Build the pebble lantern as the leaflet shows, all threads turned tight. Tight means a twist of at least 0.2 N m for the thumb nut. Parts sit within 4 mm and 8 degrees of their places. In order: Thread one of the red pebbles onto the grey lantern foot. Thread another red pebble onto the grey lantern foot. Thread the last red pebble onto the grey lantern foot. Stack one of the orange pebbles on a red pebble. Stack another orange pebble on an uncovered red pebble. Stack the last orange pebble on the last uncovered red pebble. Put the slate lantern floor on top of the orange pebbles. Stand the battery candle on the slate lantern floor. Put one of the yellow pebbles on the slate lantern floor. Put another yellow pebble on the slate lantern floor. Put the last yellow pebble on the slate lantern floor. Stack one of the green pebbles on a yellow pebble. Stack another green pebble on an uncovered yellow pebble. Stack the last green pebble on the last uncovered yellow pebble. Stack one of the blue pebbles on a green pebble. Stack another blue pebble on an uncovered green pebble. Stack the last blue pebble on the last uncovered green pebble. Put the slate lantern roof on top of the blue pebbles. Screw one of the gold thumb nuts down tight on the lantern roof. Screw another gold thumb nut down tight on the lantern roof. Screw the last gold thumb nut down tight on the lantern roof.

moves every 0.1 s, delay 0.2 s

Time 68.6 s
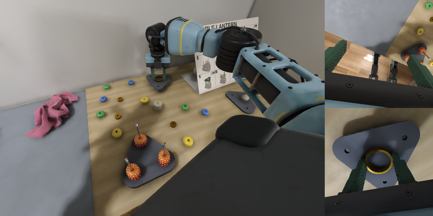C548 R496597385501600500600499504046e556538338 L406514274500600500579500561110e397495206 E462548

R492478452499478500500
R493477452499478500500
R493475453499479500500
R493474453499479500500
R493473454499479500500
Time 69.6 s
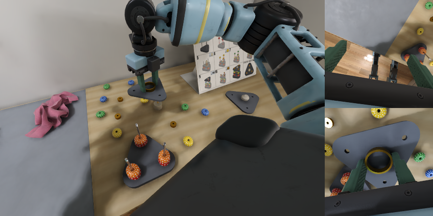C548 R489572336500600500569500573046e565526337 L406514274500600500579500561110e397495207 E462548

R492487449500477500500
R492492449499477500500
R493498452499478500500
R493503456499480500500
R495505466499485500500
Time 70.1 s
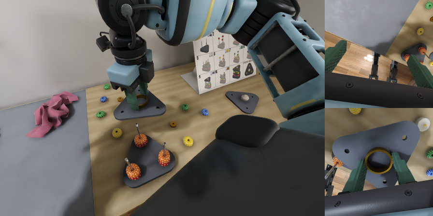C548 R484565306500600500528500596046e554519335 L406515274500600500579500562110e397495207 E462548

R497504477499490500500e488498498
R498502489500495500500e493497498
Re498497499
hold
hold
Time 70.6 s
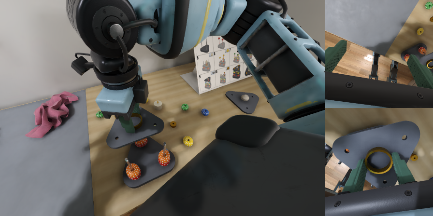C548 R482567295500600500511500599046e548518334 L406514274500600500579500562110e397495207 E462548

R505499494
R509499487
R510500483
R510501483
R508501486499499500500
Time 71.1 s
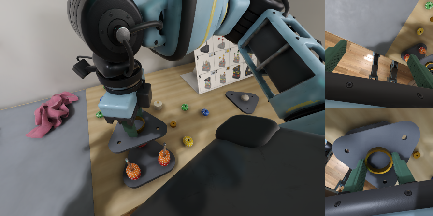C548 R485567292500600500512500599046e549518334 L406515274500600500579500561110e397495207 E462548

R507501489
R505503493
R503504496
R501506498
R500508499
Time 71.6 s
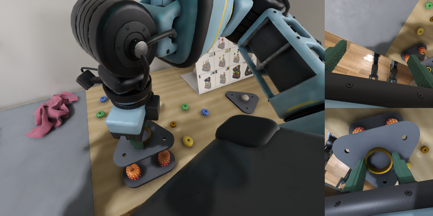C548 R489569286500600499511501599046e548518334 L406515274500600500579500562110e397495207 E462548

R500508500
R500506500
hold
R500500500
hold
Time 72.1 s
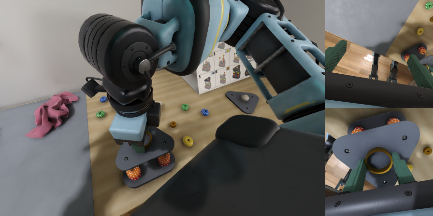C548 R489572285500600499511501599046e548520334 L406515274500600500579500562110e397495207 E462548

hold
R500501500
R500505500
R500513500
R500520500
R500523500e498510502
R500523500e498507501
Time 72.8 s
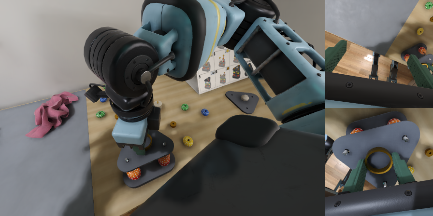C548 R489577285500600499511501599046e548521335 L406515274500600500579500562110e397495207 E462548

R500522500e497510501
R500521499
R500515500
R500508500
hold
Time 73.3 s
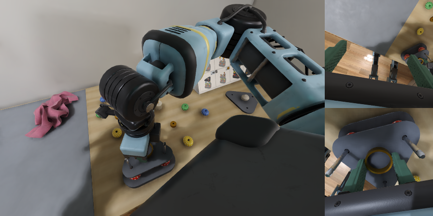C548 R489589285501600499511501599046e546527336 L406514274500600500579500562110e397495206 E462548

R500501500500500500500
hold
hold
R500502500499500500513
hold
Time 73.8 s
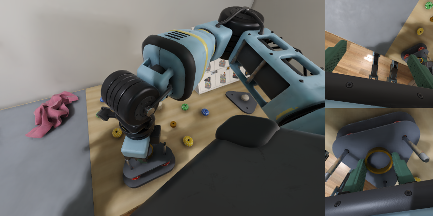C548 R489590285500600500511500599046e546528336 L406514274500600500579500561110e397495207 E462548

R500501500
hold
R505496499
R513490499
R519479503500502500500
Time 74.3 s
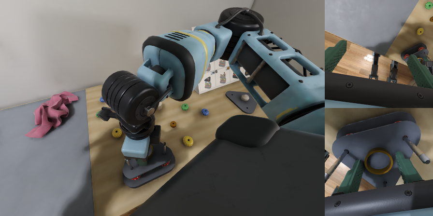C548 R489590285500600499511501599059e546529336 L406514274500600500579500562110e397495207 E462548

R520468509500505500500
R516461522500510500500
R508461538500516500500e535484496
R503477550500521499500
R502504558500524499500
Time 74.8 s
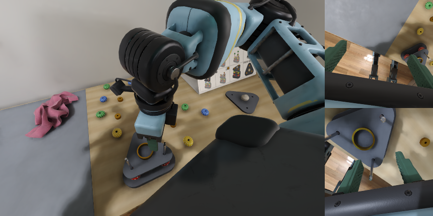C548 R498573295500600500526501597059e563521336 L406514274500600500579500561110e397495207 E462548

R502526562501525499500
R502534561501525500500
R502532557501524500500e514517501
R503526554501522500500e509512500
R502518545501518500500e503506500
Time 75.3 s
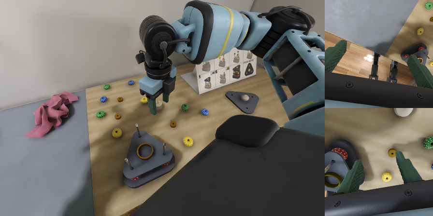C548 R499582324500600499563501578059e574528336 L406515274500600500579500561110e397495206 E462548

R501510533501514500500
R499503519501508500500
R500502508501503500500
hold
hold
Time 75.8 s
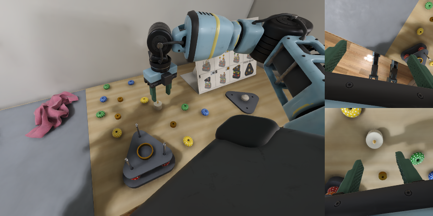C548 R500588342500600499581500558059e576532336 L406514274500600500579500562110e397495207 E462548

hold
R495510503500500500493
R490521507
R490527507
R493528505500501500500
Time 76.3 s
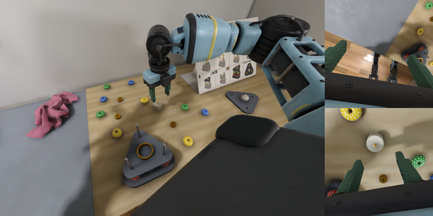C548 R498592344500600500581500558052e574534337 L406514274500600500579500562110e397495207 E462548

R497524503
R499518501
R500510500
hold
hold
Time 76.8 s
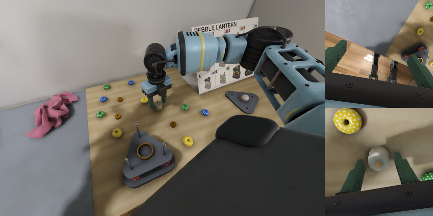C548 R496604345500600500582500558052e571539338 L406514274500600500579500562110e397495207 E462548

hold
R500500500500500500481
hold
hold
R500500500500500500494
R501495499500499500500
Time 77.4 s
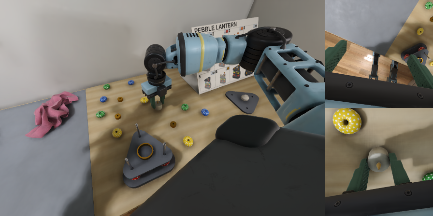C548 R496604345500600500582500558036e571539338 L406514274500600500579500562110e397495207 E462548

R502487498500498500500
R509480492500493500500
R520477482500485500500
R527477473500477500500e529489494
R529477467499472500500
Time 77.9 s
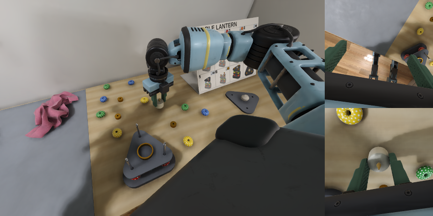C548 R499597343500600500577500564036e574537337 L406515274500600500579500562110e397495206 E462548

R523474464499468499500
R515470462499465499500
R507468461499464500500
R501466461499464500500e495482499
R496465460499463499500
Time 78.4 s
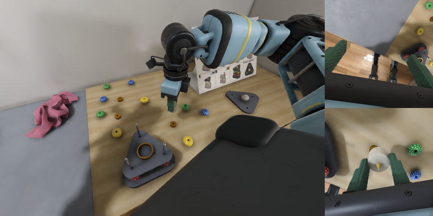C548 R511581321500600500522500598036e587531333 L406514274500600500579500562110e397495207 E462548

R491467460499462499500
R484472460499461500500
R477479459499461500500e458481503
R471487462499464500500e452484502
R468495468499468500500e450490500
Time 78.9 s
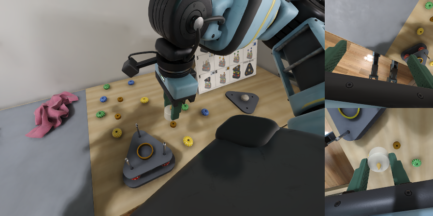C548 R504565299500600500451500587036e571520335 L406514274500600500579500562110e397495207 E462548

R471501476499475500500
R477503484500483500500
R486503491500491501500
hold
hold
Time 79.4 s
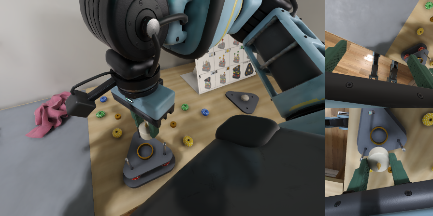C548 R491564288501600500419501559036e551517334 L406515274500600500579500562110e397495207 E462548

R500500500500500500500
R500500500
R498503499
R495508496
R494516495
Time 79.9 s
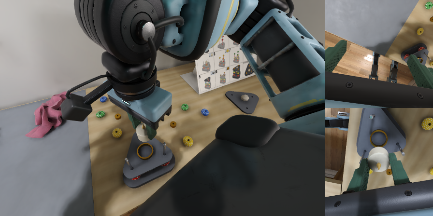C548 R490565287500600500419500559036e550518334 L406515274500600500579500561110e397495207 E462548

R496524496
R499528498
R500528500e499512503
R500523500
R500515500
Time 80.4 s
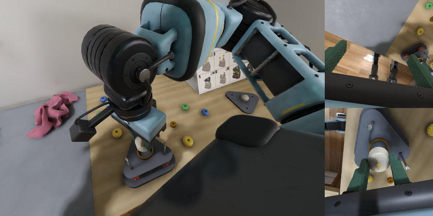C548 R489576286501600500419501559036e547523335 L406515274500600500579500562110e397495207 E462548

R500511500
R500509500
R500509500
R500510500
R500508500
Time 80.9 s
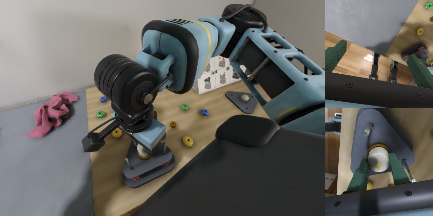C548 R488585286500600500419501559036e546528336 L406515274500600500579500561110e397495207 E462548

hold
hold
R500501500500500500514
hold
hold
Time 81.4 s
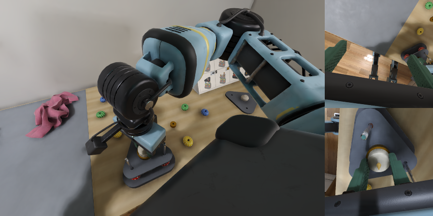C548 R488587286500600500419500559042e546529336 L406515274500600500579500562110e397495207 E462548

hold
R500498500
R500490500
R500479500
R500468500
R502461502499498501500e510479497
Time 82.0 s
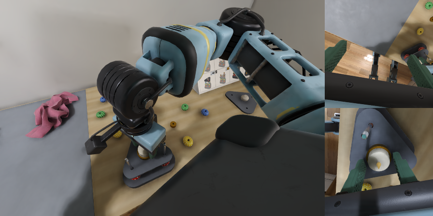C548 R488584286500600500419500559050e546527336 L406515274500600500579500562110e397495206 E462548

R511464507495490503500
R522473512490481505500
R531498517485475506500
R536522519482471506500
R538535520481468504500
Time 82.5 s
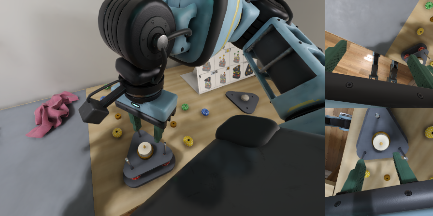C548 R495567289495599489409500541050e565527337 L406514274500600500579500561110e397495207 E462548

R538541520481468502500e546535491
R536540519482470499500e533526492
R534535517483471498500e518521494
R527525514486477497500e506516497
R520516510490483497500e502509499
